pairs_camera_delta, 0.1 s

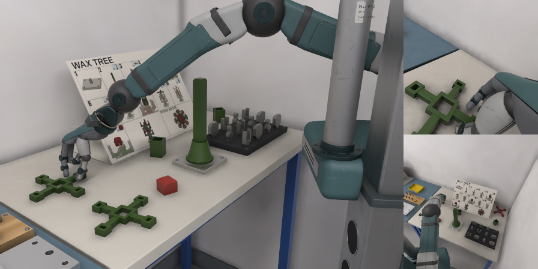R -315 95 915, -16 98 7, -86 -17 47, 16, tips 15 25 124, 15 68 125, 6 44 75. Base. Camera 1220, 1 -94 -34

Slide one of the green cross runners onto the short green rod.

position x=+1 y=+4 z=+1 grip=-5 thumb thumb_x=+0 thumb_y=+5 thumb_z=+0 index index_x=+0 index_y=-5 index_z=+0 middle middle_x=+0 middle_y=+0 middle_z=+0
